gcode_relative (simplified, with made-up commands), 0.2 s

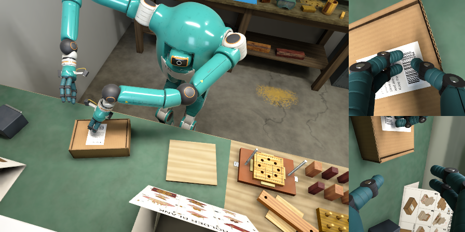R 591 -291 180, 68 47 -56, 47 32 83, 69, tips 0 -44 145, 12 43 147, -12 42 147. L 605 -158 98, 25 -36 -90, -96 -22 -18, 11, tips 0 14 145, 12 -13 147, -12 -14 147. Base. Camera 966 379 962, -55 -24 -80, -48 87 7

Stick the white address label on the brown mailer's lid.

T1 G91 G1 X0.0 Y0.0 Z0.0 A0.0 B0.0 C0.0 S69.3
T2 G91 G1 X-0.8 Y-0.1 Z22.6 A0.0 B0.0 C0.0 S42.8
T2 M100 (thumb) 0.0 19.1 -1.0
T2 M100 (index) 0.0 -16.7 -0.1
T2 M100 (middle) 0.0 -19.2 -0.2
